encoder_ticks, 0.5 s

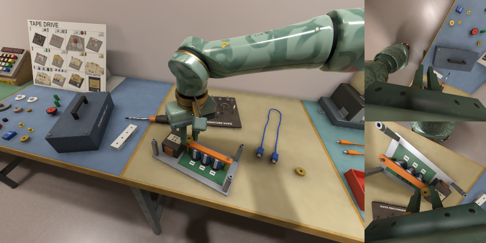R joints 125 13 -109 96 -96 89 -151, 490 -19 925, 0 0 -100, -36 93 0, 24. L joints 152 63 -107 101 -123 147 -110, 440 361 1124, 0 0 -100, 100 0 0, 12. Torso joints 217. Base. Head 0 43. Camera 204 0 1255, 73 0 -68, 0 -100 0
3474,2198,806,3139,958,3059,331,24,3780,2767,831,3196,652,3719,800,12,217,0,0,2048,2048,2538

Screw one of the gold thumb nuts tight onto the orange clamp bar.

3468,2197,808,3136,953,3061,466,18,3780,2767,831,3196,652,3719,800,12,217,0,0,2048,2048,2538
